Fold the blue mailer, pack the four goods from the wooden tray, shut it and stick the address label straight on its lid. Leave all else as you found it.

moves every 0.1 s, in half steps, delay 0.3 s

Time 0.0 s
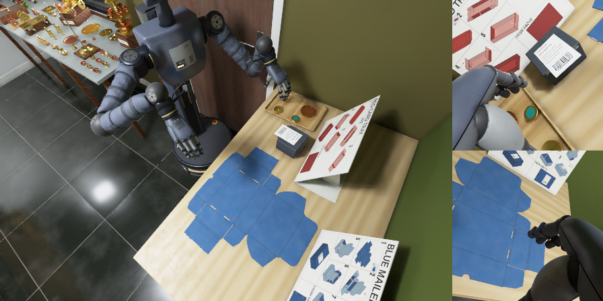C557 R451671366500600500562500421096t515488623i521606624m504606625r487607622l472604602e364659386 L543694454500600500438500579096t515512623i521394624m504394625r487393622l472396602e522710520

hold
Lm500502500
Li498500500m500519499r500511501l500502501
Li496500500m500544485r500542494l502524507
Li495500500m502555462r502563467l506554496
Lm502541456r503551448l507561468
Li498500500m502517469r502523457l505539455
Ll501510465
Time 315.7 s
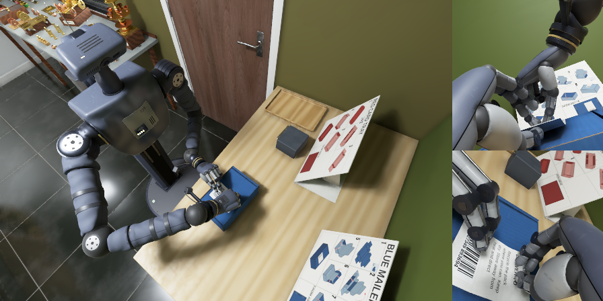C557 R486720324517598513578479559005t515537624i523556625m507557625r490540566l478539559e385674279 L470717337550540423460589521020t515472624i524437625m506437625r490460566l478461559e435729459

Rt499489502
Rt499489503 L500502497
hold
hold
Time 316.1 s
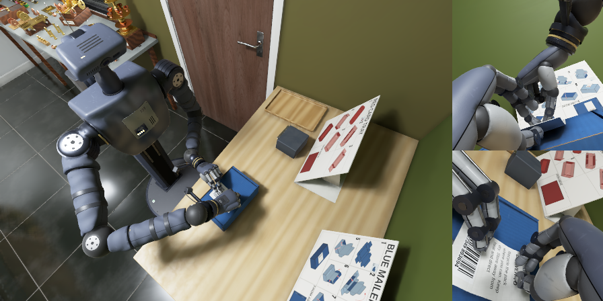C557 R486720324517598513578479559005t515537624i523556625m507557625r490540566l478540559e385674279 L470717337550540423460589521020t515471624i524437625m506437625r490460566l478461559e434729459

hold
L496500505
L488498511
L482498516t500499500
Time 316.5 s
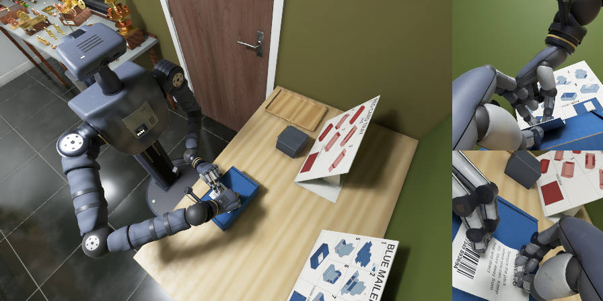C557 R486720324517598513578479559005t515537625i523556625m507557625r490540566l478539559e385674279 L470717337550540423460589521020t516471624i524437625m506437625r490460566l478461559e434729459

Rt496490501 L478496521
Rt493491501 L476496522
R499514494t492491501 L482496524t500503500i500495500m500495500
R499502494t492492501 L505484541t500511500i500488500m500488500
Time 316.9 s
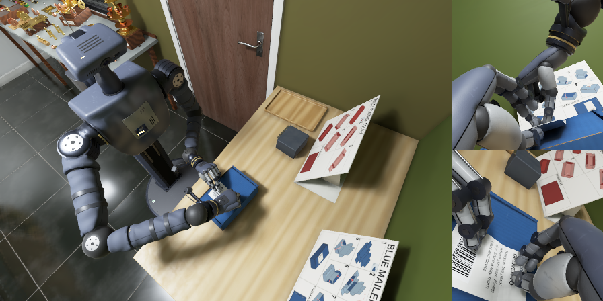C557 R486720324516598513578479559006t520535625i523556625m507557625r490540566l478539559e385674279 L468717339550540423460589521021t514472625i524437625m506437625r490460566l478461559e433729461

R497488497t491492501 L528472563t500510500
R481474513 L540464574e531466575
R467470530t500502499 L538460579i500498500e535458576
R467494530t504507499 L535460576e534452575
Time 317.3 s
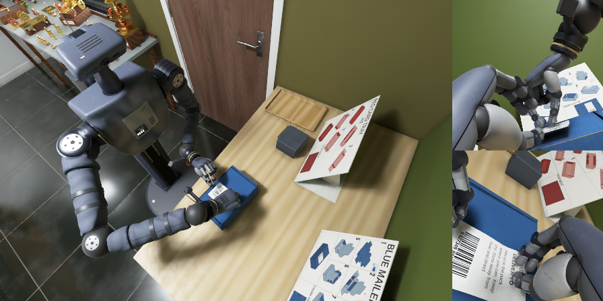C557 R485720324516598513578480559008t516534625i523556625m507557625r490540566l478540559e385674279 L465715346550540423460589521028t515475625i524431625m506432625r490460566l478461559e432727468

R476520522t504508499 L533464569
R490532509 L529474553
R497528500 L519484534
R498518499 L509492518
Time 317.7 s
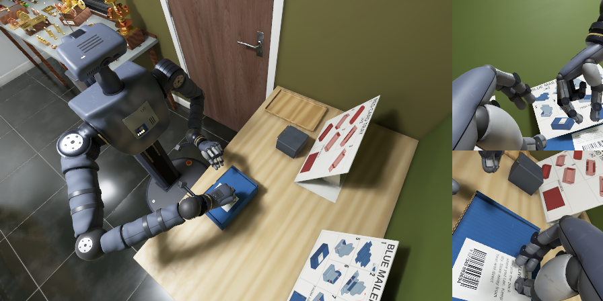C557 R480716329516598512578480559010t512531625i523556625m507557625r490540566l478540559e381671277 L473706362549541423459589521042t515481625i524425625m506425625r490460566l478461559e439718484

R497510500
Rt501499500
R502506501
R502494501t502498500 L501500498
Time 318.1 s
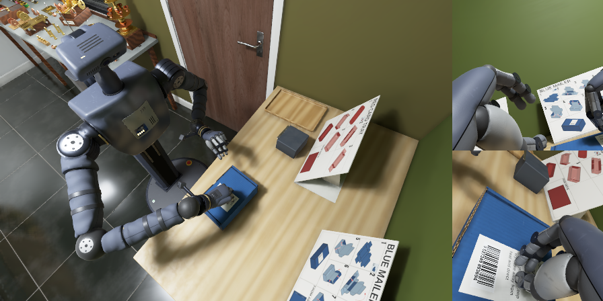C557 R479720330516598512578479559004t514538624i523556625m507557625r490540566l478539559e380673277 L477702371549540423459589521042t515482625i524425625m506425625r490460566l478461559e443711493

R497480503
R482470519
R465474533t499500500e483480489
R464496530
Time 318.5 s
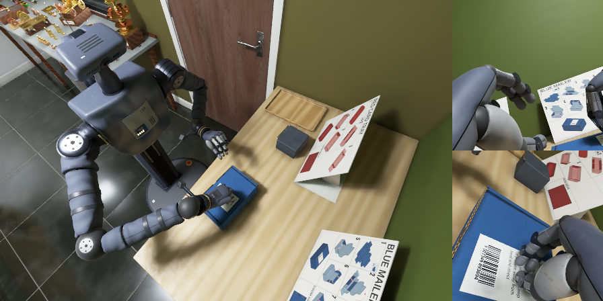C557 R478720330516598512578480559004t515537624i523556625m507557625r490540566l478539559e380673277 L478702371550540423459589521042t515482625i524425625m506425625r490460566l478461559e443711493

R476520519
R490532509
R497528503
R500516500
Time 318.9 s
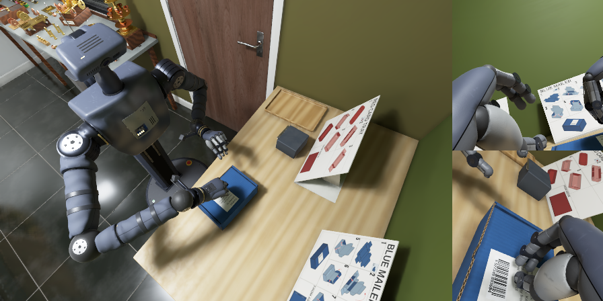C557 R473716335516598512578480559005t515537624i523556625m507557625r490540566l478539559e378670276 L477702371550540423460589521042t515482625i524425625m506425625r490460566l478461559e443711493

hold
hold
R502506501t501498501
hold
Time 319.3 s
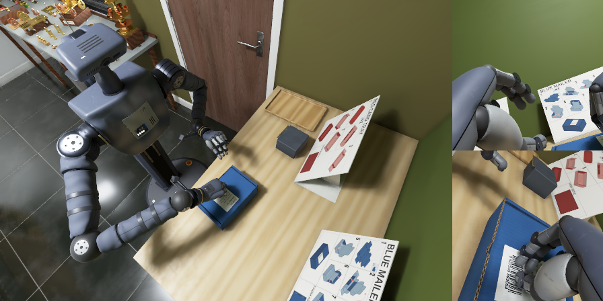C557 R471721336516598513578479559004t515538624i523556625m507557625r490540566l478539559e377673276 L477702371550540423460589521042t515482625i524425625m506425625r490460566l478461559e443711493

hold
hold
Rt501498501
L502500501
hold
Rt501497501 L502500501
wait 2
R500492500
R500474500t501497501
R500450497t500499500
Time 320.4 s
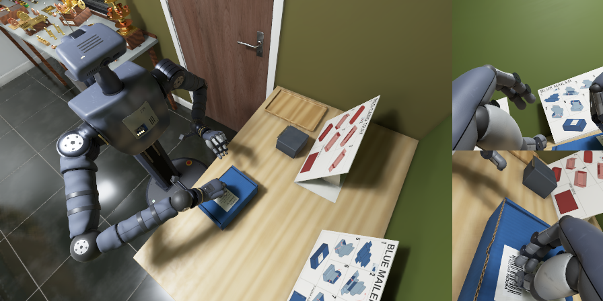C557 R472720336516598512578480559004t515537624i523556625m507557625r490540566l478539559e377673276 L477702371550540423459589521042t515482625i524425625m506425625r490460566l478461559e443711493

R492436491t499497499i500504500m500504500
R476442467501504498500t499489499i500513500m500513500
R461458441501506498500t499484499i500517500m500518500
R451474425503508497500t500487500i500514500
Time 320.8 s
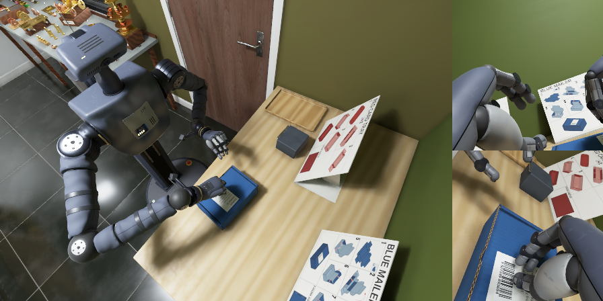C557 R471713336516598512578480559007t516535625i523557625m507557625r490540566l478539559e377671275 L478702371550540423459589521042t515482625i524425625m506425625r490460566l478461559e443711493

R447482420503508497500e415480489
R446484421501508498500e414478494
R446484421501508498500t500499500e415482499
R446486421501508498500e421484504
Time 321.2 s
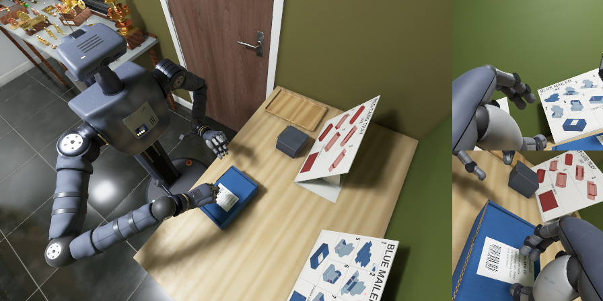C557 R462705323519597513580477555039t515520624i523574625m507574625r490540566l478539559e364666272 L478702371550540423459589521042t515482625i524425625m506425625r490460566l478461559e443711493

R449486424501508498500
R461488441501506498500 L500500500
R474492463501504498500
R488498483
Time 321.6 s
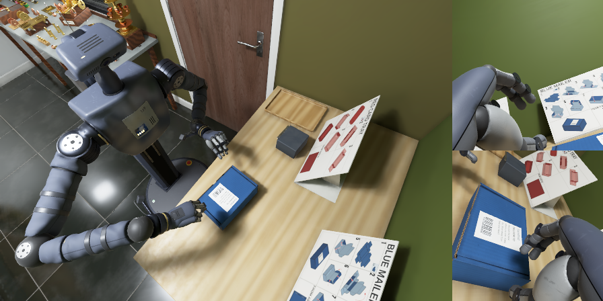C557 R451701305521597512583475550041t515519624i523575625m507575625r490540566l478540559e346661272 L478702371550540423459589521042t515482625i524425625m506425625r490460566l478461559e443711493

hold
hold
hold
hold
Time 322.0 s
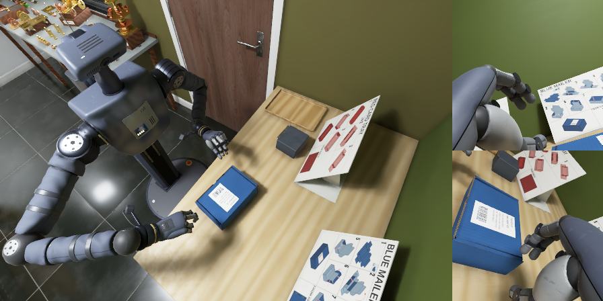C557 R446700298523597513584474548042t515519624i523575625m507575625r490540566l478540559e337660273 L478702371550540423459589521042t515482625i524425625m506425625r490460566l478461559e443711493

hold
hold
hold
hold
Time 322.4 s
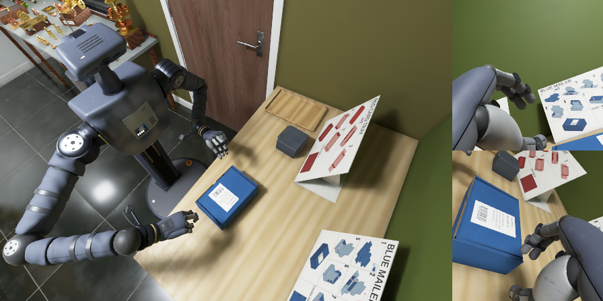C557 R446700298522597513584474548042t515519624i523575625m507575625r490540566l478540559e337660273 L478702371550540423459589521042t515482625i524425625m506425625r490460566l478461559e443711493

hold
hold
hold
hold
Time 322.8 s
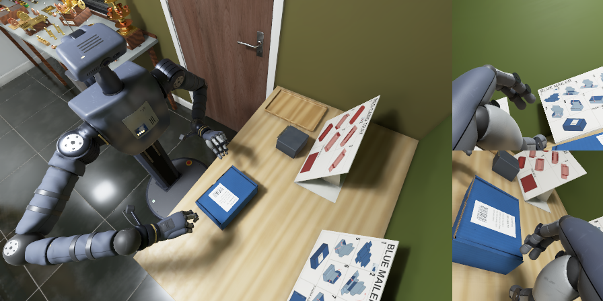C557 R446700298522597513584474548042t515519624i523575625m507575625r490540566l478540559e337660273 L478702371550540423459589521042t515482625i524425625m506425625r490460566l478461559e443711493

done
